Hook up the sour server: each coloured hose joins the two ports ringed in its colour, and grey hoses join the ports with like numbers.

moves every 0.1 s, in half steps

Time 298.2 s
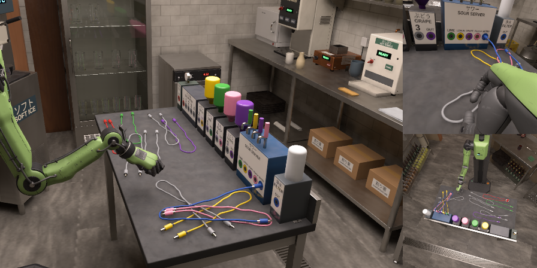C525 R462696573512591541597497477008t517531606i518563608m506543574r490540566e369678526

R500518500500500500500
R500506500
hold
hold
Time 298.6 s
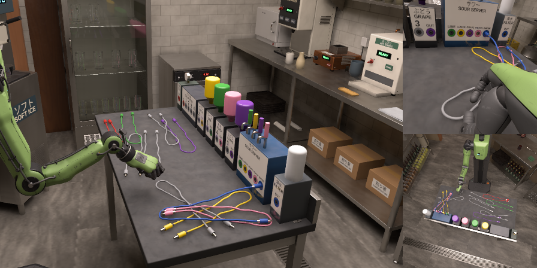C525 R461698573512591541597497478008t517531606i518563608m506543574r490540566e368678526

hold
hold
R500498500
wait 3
R506512509500498500500
R513528520501496503500
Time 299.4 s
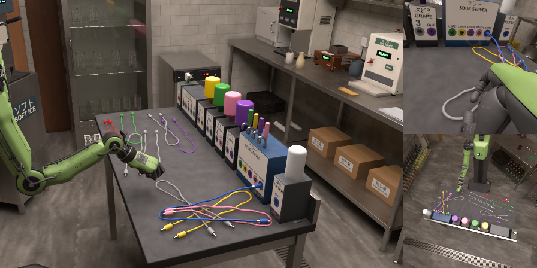C525 R462700574511591541598498478008t517531606i518563608m506543574r490540566e369678527

R515536529502496504500
R512540529
R511538524502496501500
R507536519
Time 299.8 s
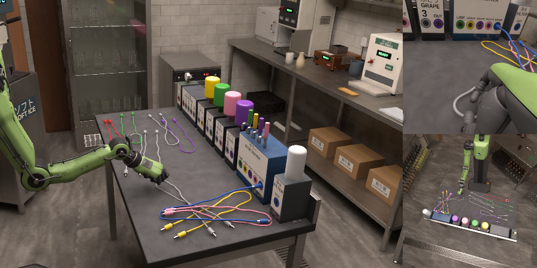C525 R465708580508590542598500481008t517531606i518563608m506543574r490540566e370677531

R504532512501498503500
R502528508
R501524506
R499520502
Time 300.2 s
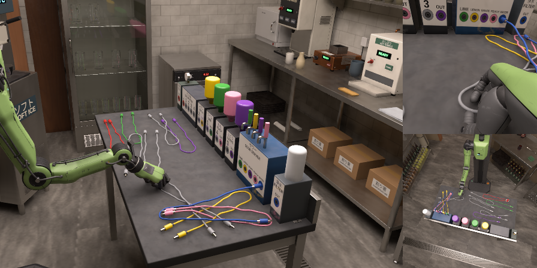C525 R465714582507590543598501482008t517531606i518563608m506543574r490540566e371677533

hold
hold
Rt500504500i500496500
R500504500t500505500i500495500
R500504500500500500500
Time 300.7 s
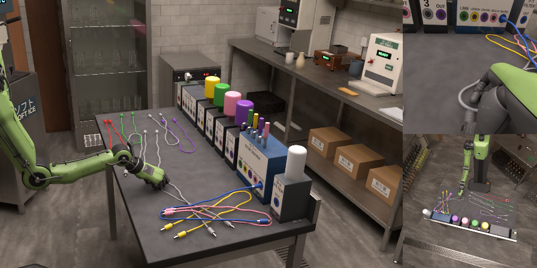C525 R465715582507590543598501482003t517533607i518561608m506543574r490540566e371677533

Ri501495500
Rt500501500i501495500
Rt500501500i500495500
Rt500502500i500495500
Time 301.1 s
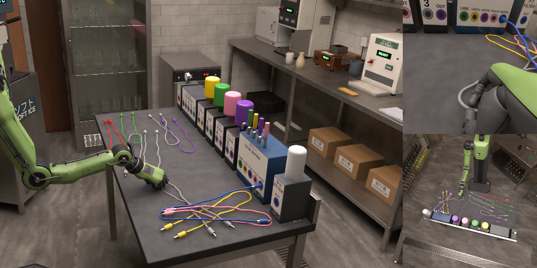C525 R466715581507590542598500482000t517536607i519555608m506543574r490540566e371677533

Rt500503500i500495500
Rt500503500i501495499
Rt500505499i501494498
Rt500501498i500498498
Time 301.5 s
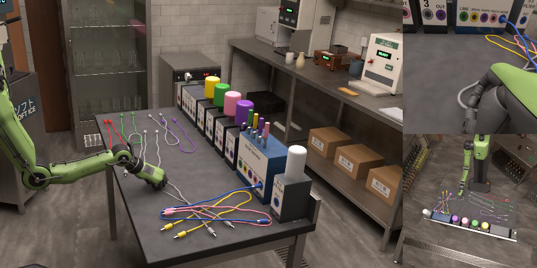C525 R465715581507590543598500482000t517537607i519553609m506543574r490540566e371677533

R499504502t500504497i501495496m500500499r500500499
Rt500505497i501494496m500500497r500500497
hold
Rm500500497r500500497
Rm500500497r500500497
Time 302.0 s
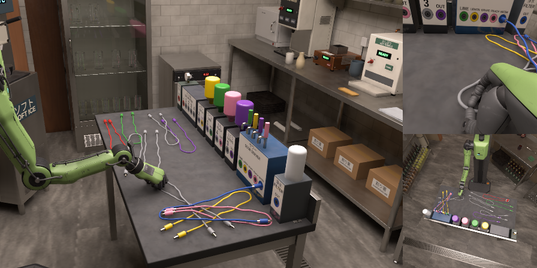C525 R466715581507590542598500482000t518536607i519553609m506543570r490541563e371677533

Rm500500497
Rm500500497r500500497
Rm500500497
R500500500r500501497
R499496502m500501498
R499490502r500501498
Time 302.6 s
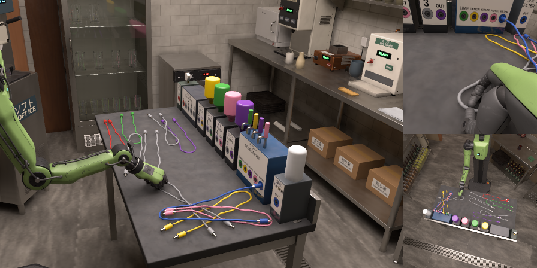C525 R465715581507590542598501482000t518536607i519553609m506544566r490541558e371677533

R499480502i501495497r500501499
R499472502t500504499i501496498m500500501r500500501
R500466500m500500502
R500464500t500504498r500499502
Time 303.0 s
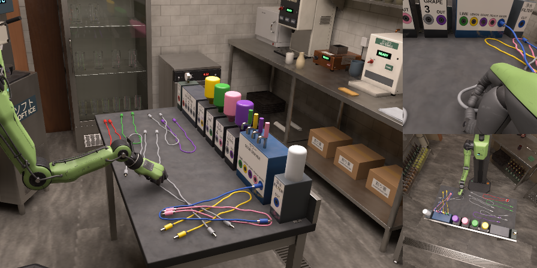C525 R465709581507590543598501482000t518537607i519553609m507544566r490542559e371677533

R500476500501500498500
Rm500500501r500500501
R499500502
hold
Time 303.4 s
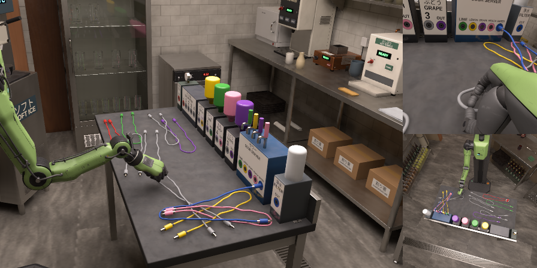C525 R465706581508590543598500482000t518537607i519553609m507544567r490541560e371677533

hold
R500492500e500492500
R500480500e500480500
R500468500e500466500
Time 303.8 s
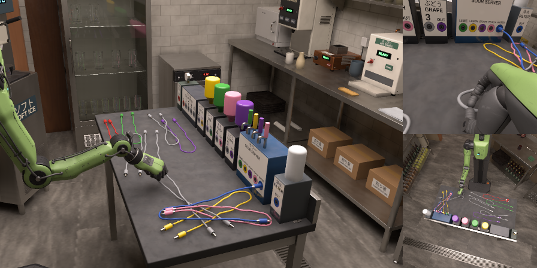C525 R465704582508590543598500482000t518537607i519553609m507544567r490541560e371675533

R500456500e502458501
R500446500e502456501
R500448500e502458501
R500456500e500460500
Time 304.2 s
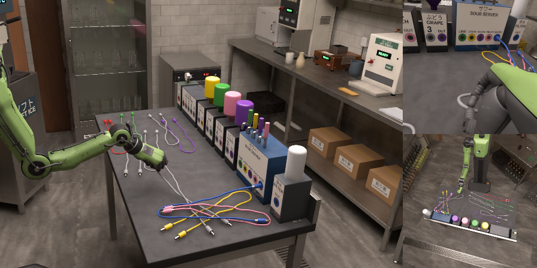C525 R465693582508590543598500482000t518537607i519553609m507544567r490541560e372666533

R498460499e500460500
R498462499e500460500
R499462502e500460500
R499458502e502460501
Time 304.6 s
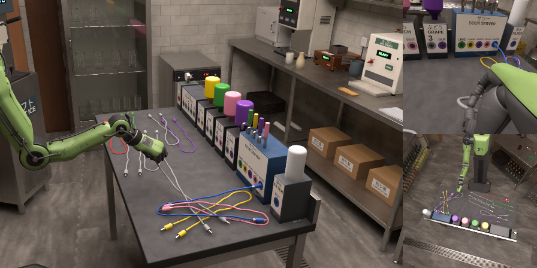C525 R465686581508590543598500482000t518537607i519553609m507544567r490541560e372657533

R500460500e500460500
R500460500e500458500
R500460500e500458500
R500462500e500460500
